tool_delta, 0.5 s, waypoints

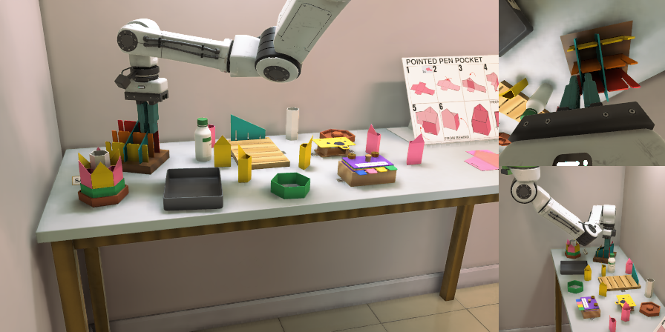R -250 347 1111, 0 100 -1, -97 1 22, 14. Base. Camera 443, 0 38 93, 100 -1 0

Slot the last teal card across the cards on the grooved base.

R494492452500499492503
